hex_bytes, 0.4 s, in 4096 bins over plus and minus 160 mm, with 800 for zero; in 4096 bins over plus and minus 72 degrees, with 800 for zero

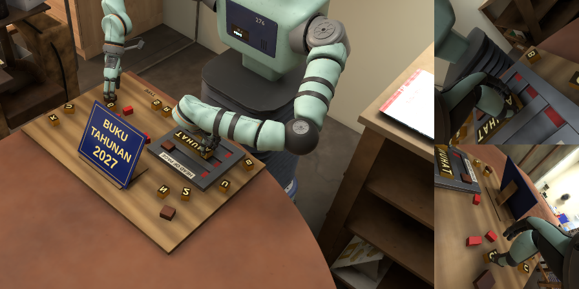R -244 932 1133, 0 100 0, -18 0 -98, 42, tips 13 12 105, 17 67 106, 4 67 105. L 57 969 939, -7 99 -8, -65 -11 -76, 25, tips 13 -20 104, 18 -58 105, 4 -58 105. Base. Camera 1771, 6 71 70, 100 -9 0

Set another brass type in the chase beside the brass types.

80080080080080080078D8008008008008008008008008007E87F58288038037F4DEB800800800800800800800800800800800800
